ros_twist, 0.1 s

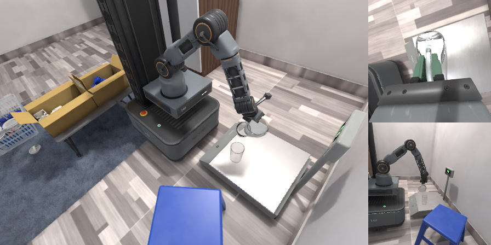R 497 165 337, 8 58 -81, 99 -13 1, 13. Camera 742 -488 1044, -53 41 -74, 70 70 -11

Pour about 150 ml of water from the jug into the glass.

twist: {linear: {x: 0.030, y: -0.042, z: -0.010}, angular: {x: 0.30, y: -0.09, z: 0.02}}
gripper: {position: 0.000}
